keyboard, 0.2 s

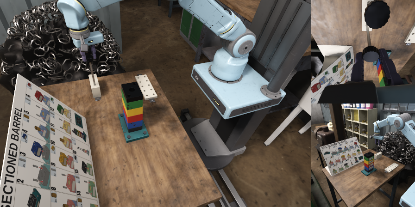R -243 460 679, 3 100 -6, 83 1 56, 28. Base. Camera 667, 5 72 70, 100 -7 0

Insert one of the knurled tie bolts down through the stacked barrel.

> r35 x8
